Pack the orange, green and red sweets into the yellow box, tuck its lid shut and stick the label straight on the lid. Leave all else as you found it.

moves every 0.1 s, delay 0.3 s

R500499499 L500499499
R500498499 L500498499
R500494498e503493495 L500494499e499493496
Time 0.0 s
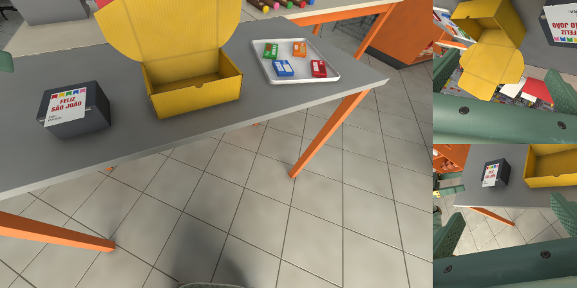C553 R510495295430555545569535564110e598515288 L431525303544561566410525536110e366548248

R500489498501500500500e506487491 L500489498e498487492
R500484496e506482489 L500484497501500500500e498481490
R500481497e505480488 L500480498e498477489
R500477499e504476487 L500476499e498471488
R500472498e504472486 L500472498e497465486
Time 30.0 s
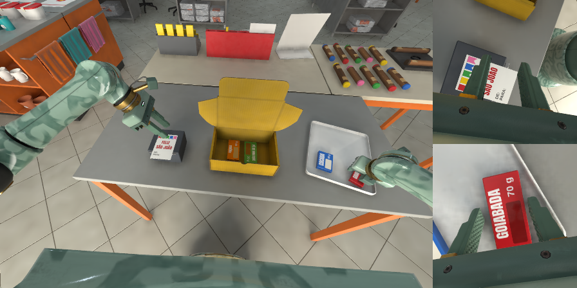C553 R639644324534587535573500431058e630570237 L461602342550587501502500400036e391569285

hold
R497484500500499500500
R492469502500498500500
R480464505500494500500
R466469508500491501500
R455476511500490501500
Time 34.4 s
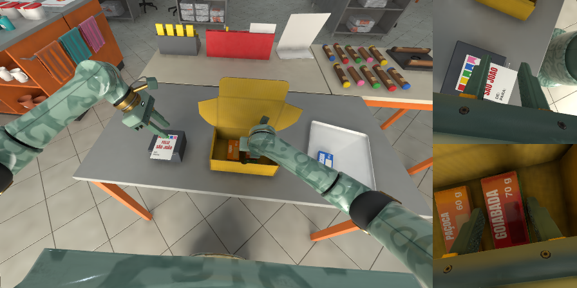C553 R539641352506587548599500488056e587592274 L461602342550587501502500400036e391569285

R500466498492515509500
R500465498492515509500
R500466498492515510500
R502468497492516510500
R506469497492516509480
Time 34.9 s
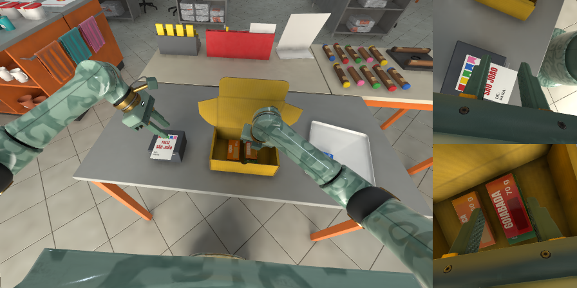C553 R539628351504592539595510469056e585590277 L461602342550587501502500400036e391569285

R510471497492515509500
R513472497493515509500
R516475495492515509500
R519476495492515509500
R523478495492515509500
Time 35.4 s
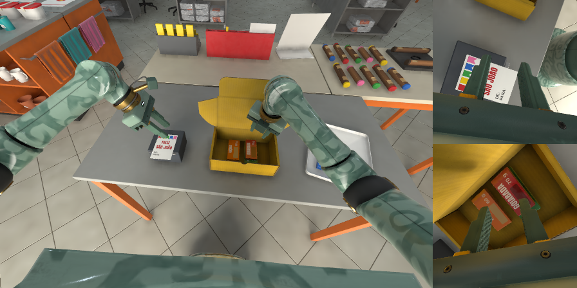C553 R541612350496596526580519443036e584586282 L462602342550587501502500400036e391569285

R525479494492515510500
R526479494493515510500
R526480494493515509500 L501499501500501500500
R525481497492515509500 L508493510500502500500
R524483499492515509500 L515486520500503500500
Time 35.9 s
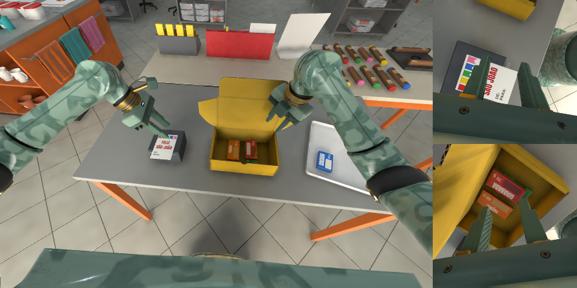C553 R551599347485598516557522421036e595578283 L461602342550587501502500400036e391569285

R523486503492515510500 L521480528500503500500
R522490505492515510500 L524478532500504500500
R520492509492515509500 L525476533501504500500
R518495513493515509500e500495503 L525477533501504501500
R516499517493515509500 L526482532501504501500
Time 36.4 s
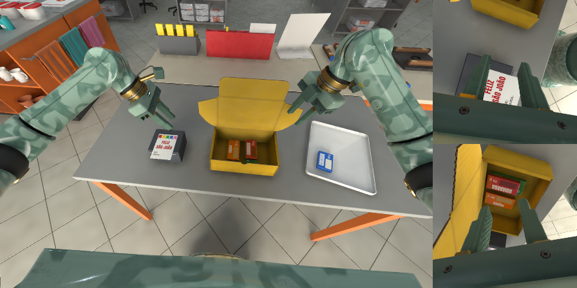C553 R564590346471595509530517406036e606570281 L467597349550586499498499400036e398566293

R514502520493515509500 L528490529500504500500
R512505525493515509500 L527501522500504500500
R510506525494513508500 L523508515501503500500
R506505516496508504500 L514508508
hold
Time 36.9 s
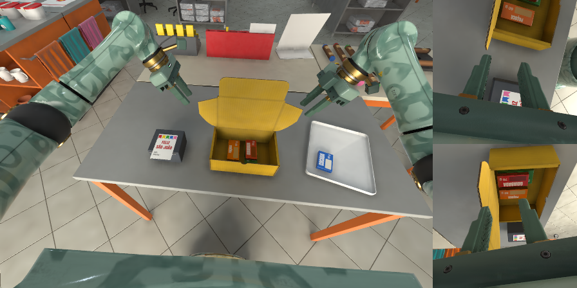C553 R573588353457590506501507400036e606566284 L481587366550587494490499400036e419557307

hold
hold
hold
hold
R492510498 L505512500
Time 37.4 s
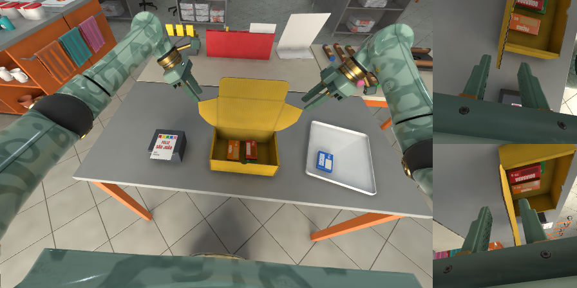C553 R576590360451587506488500401036e603564288 L487590370550587494487500401036e428556310

R485522497 L511525499
R482528499 L515531499
R485526501 L515527499
R490516500 L509516498
R496506499500501500500 L504505498
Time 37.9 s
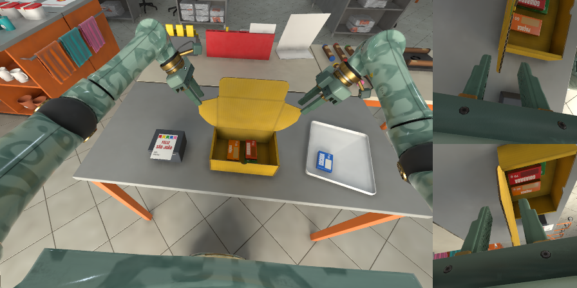C553 R573595360451587506488500401036e601567287 L489595370550587494488500401036e430558310

hold
R500499499500500500464 L500500499500500500464
hold
hold
hold
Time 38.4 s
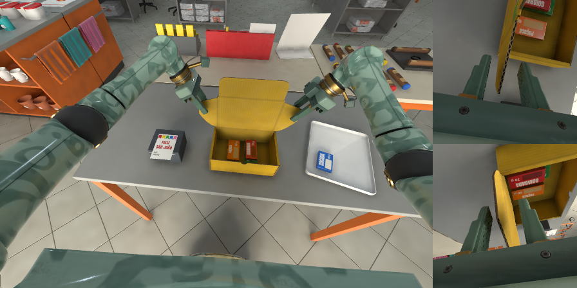C553 R569602361451587506487500401036e599571286 L493603369550587494488500401036e433562309

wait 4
L499499499
hold
hold
R500499498500505500500 L500498497500496500500
R500499496500510500500 L500498495500490500500
R499499494500515500500e509513484 L500498493500485500500
